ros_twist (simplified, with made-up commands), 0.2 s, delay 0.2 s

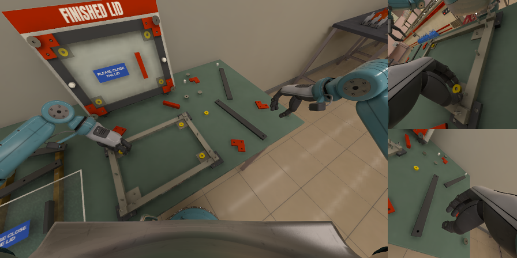R 497 -321 138, 0 0 -100, 95 31 0, 22, tips 15 28 125, 24 65 126, 6 65 125. L 390 297 20, 0 1 -100, 13 99 1, 25, tips 15 -26 125, 24 -66 125, 6 -65 125. Base. Head 0 55. Camera 160 0 500, 57 0 -82, 0 -100 0

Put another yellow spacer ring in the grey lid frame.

right_twist: {linear: {x: 0.000, y: 0.000, z: 0.000}, angular: {x: 0.00, y: 0.00, z: 0.00}}
right_gripper: {position: 0.022}
right_thumb: {thumb_x: 0.000, thumb_y: 0.000, thumb_z: 0.000}
right_index: {index_x: 0.000, index_y: 0.000, index_z: 0.000}
right_middle: {middle_x: 0.000, middle_y: 0.000, middle_z: 0.000}
left_twist: {linear: {x: 0.037, y: -0.056, z: 0.157}, angular: {x: 0.00, y: 0.00, z: 0.20}}
left_gripper: {position: 0.030}
left_thumb: {thumb_x: 0.000, thumb_y: 0.000, thumb_z: 0.000}
left_index: {index_x: 0.000, index_y: -0.006, index_z: 0.000}
left_middle: {middle_x: 0.000, middle_y: -0.009, middle_z: 0.000}
cmd_vel: {linear: {x: 0.000, y: 0.000}, angular: {z: 0.00}}
head: {pan: 0.00, tilt: 0.00}
